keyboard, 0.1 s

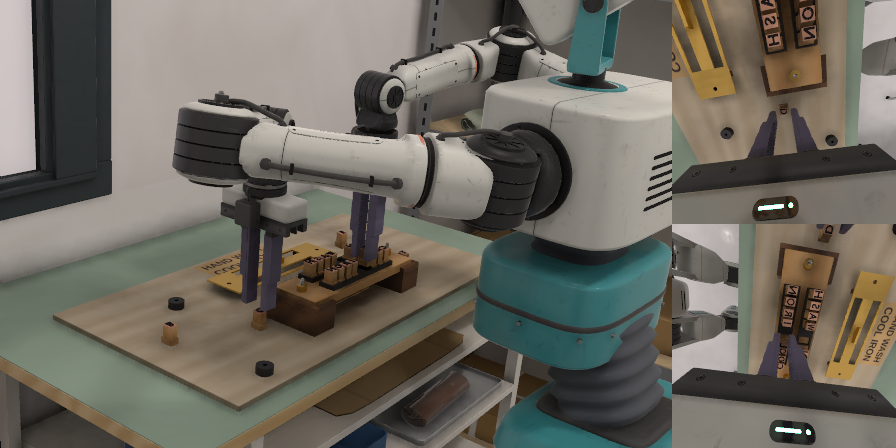R 87 515 1380, 0 100 0, -80 0 60, 15. L -72 555 1252, 0 100 0, 78 0 -62, 27. Base. Camera 615, 3 32 95, 100 -8 0

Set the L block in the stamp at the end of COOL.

R> f1 x7 L> f1
